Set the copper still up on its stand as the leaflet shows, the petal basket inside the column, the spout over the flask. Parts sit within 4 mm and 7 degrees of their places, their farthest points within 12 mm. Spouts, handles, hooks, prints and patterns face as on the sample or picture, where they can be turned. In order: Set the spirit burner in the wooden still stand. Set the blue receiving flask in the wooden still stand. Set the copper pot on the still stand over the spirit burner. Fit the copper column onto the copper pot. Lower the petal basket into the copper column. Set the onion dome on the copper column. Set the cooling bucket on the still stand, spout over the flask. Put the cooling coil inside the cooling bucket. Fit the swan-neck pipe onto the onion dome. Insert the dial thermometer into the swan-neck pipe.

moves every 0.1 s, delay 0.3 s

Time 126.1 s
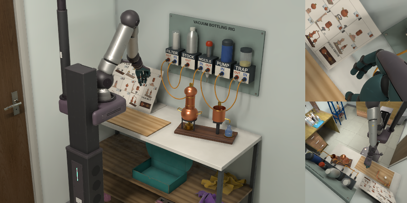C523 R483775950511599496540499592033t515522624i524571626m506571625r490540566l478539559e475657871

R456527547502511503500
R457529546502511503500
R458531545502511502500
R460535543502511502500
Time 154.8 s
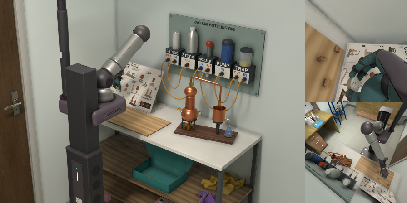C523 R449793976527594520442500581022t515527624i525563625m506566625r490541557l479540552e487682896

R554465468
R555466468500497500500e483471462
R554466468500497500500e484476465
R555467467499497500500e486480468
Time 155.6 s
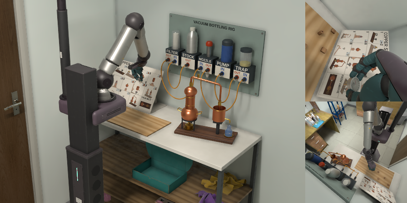C523 R487769954525594521435500576022t515527624i523563625m506566625r490542556l478541551e477656865

R555469467e500497481
R556469467500497500500
R556469467499497500500
R556470467499496500500
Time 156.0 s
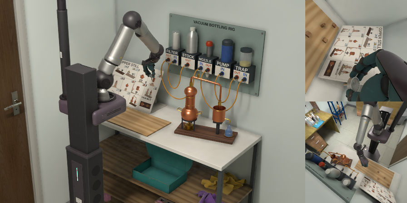C523 R505759944524594523432500573022t515527624i523563625m506566625r490542556l478541551e475653858

R556470467500496500500
R556471467500497500500e517508490
R556471467500497500500e520510490
R556471467500497500500e522512492
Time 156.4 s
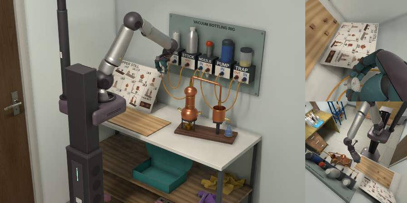C523 R521750935523594523429500571022t515527624i523563625m506566625r490542556l478541551e476653855

R556471467500497500500
R556472466500497500500e524517502
R556473467500497500500e526520505
R555475467499497500500e528523509
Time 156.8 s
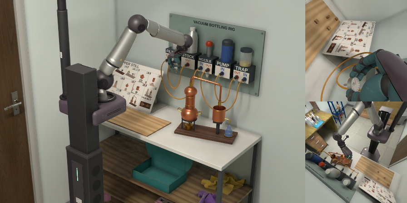C523 R540740924522594524427500568022t515527624i523563625m506566625r490542556l478541551e482656851

R550480470e529524508
R541486475
R530495482500499499500
R517504489
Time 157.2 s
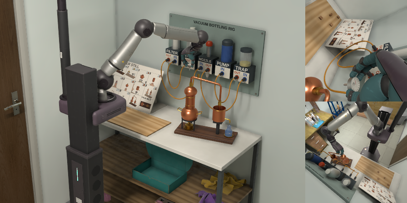C523 R559732913521595525424500565022t515527624i523563625m506566625r490542556l478541551e491662852

R508508494
hold
hold
hold
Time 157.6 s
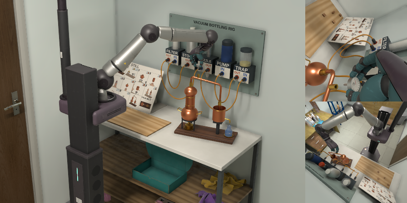C523 R569731907521595525424500564022t515527624i523563625m506566625r490542556l478541551e499669853

hold
hold
hold
R497499501
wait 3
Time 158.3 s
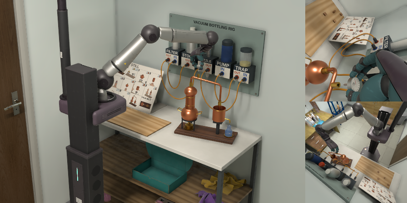C523 R570732907521595525424500565022t515527624i523563625m506566625r490542556l478541551e499670853

hold
R499505498499502500500
R499510497499504501500
R499517497e499501507
R499520498499502500500
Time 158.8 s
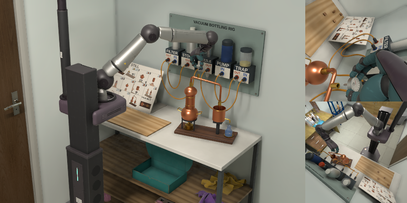C523 R569732907521595525424500565022t515527624i523563625m506566625r490542556l478541551e499669853

R499519499
R499514499
hold
hold
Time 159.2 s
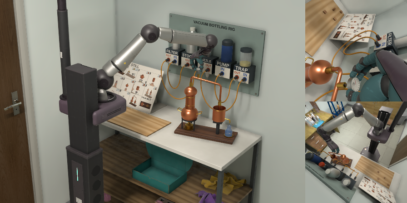C523 R569738907522595523426501567022t515527624i523563625m506566625r490542556l478541551e499670855

hold
hold
Rt501511497i500494499m500494498
Rt501500500i500499500m500499500
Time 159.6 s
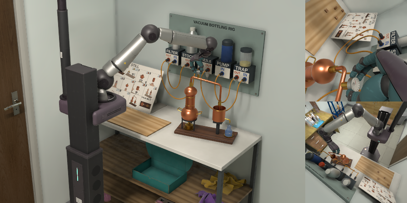C523 R569740906522595522426501567022t515527624i523563625m506566625r490542556l478541551e499670855

Rt500498500i500502500m500502500
Rt500497500i499504500m500504500
Rt500491500i500512500m500511500r500499502l500499501
Rt500479500i500523500m500522500r500497503l501497503
Rt500482500i500520500m500518500r500499506l501499505
Rr500500504l500499503
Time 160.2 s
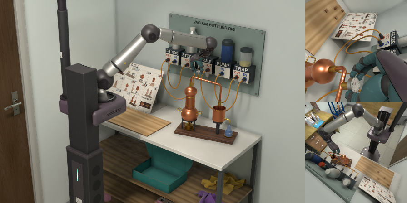C523 R569740906522595522426501567030t515523624i523567625m506569625r490542556l478541551e499670855

Rt500497500r500500503l500500502
Rr500500502l500500502
Rr500500502
Rr500500502l501500502
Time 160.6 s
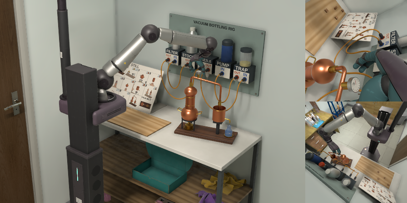C523 R569740906522595522426501567070t515504624i523589626m506589625r490540562l478539556e499670855

R498495499r500500502
R498487500r500500502l500500502
R497479496500503500500
R495477490500507500500l500500501
R491480479500513500500
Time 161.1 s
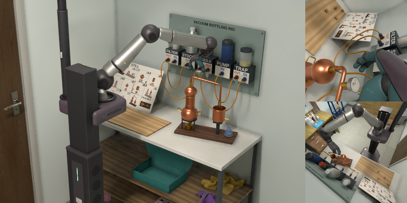C523 R569740906522595522426501567070t515504625i523589626m506589625r490540565l479539558e499670855

R486485467500518500500
R483490458500522500500
R481495453500524500500i501500500
R481498453500524500500
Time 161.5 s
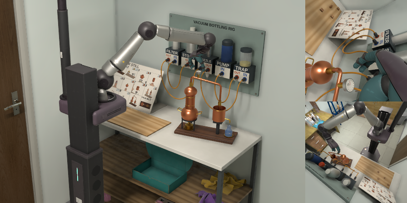C523 R568733903524595520432501574070t515504625i523589626m506589625r490540566l479539560e495666854

R482500455500523500500e463478484
R485502461500520500500
R488504468500514500500
R491504478500508500500
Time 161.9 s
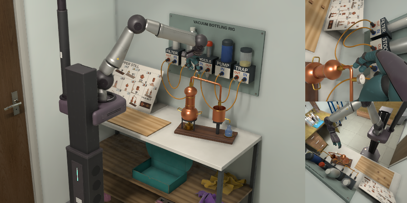C523 R562731886529595513457501590070t515504625i524589626m506589625r490540566l479539560e479654847

hold
hold
hold
hold
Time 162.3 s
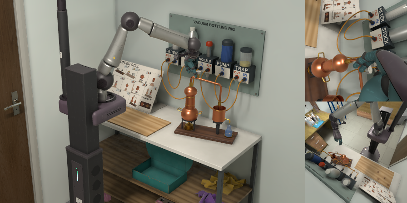C523 R559733877530595509469501595070t515504625i524589626m506589625r490540566l479539560e474651845

hold
hold
hold
hold
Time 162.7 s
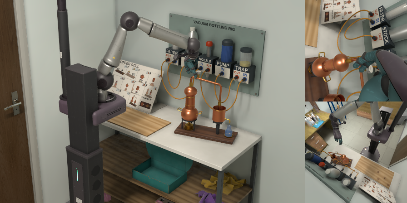C523 R559733877530595509469501595070t515504625i524589626m506589625r490540566l479539560e473651845

hold
hold
hold
hold
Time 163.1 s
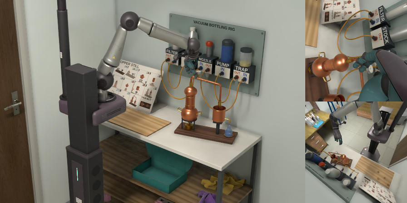C523 R559733877530595509469501595070t515504625i524589626m506589625r490540566l479539560e473651845

done
